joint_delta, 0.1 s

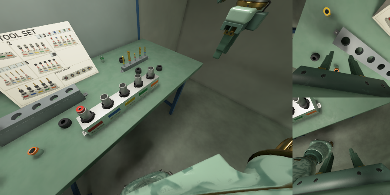R joints 159 70 -120 107 163 -134 64, 433 -388 251, 0 0 -100, 36 -93 0, 49. L joints 128 76 -108 102 -121 116 -144, 474 439 123, 0 -1 -100, 75 -66 1, 47. Torso joints 214. Base. Camera 194 -24 420, 59 -20 -78, -32 -95 0

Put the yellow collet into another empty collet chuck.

L488515496414481494477500 B500500500
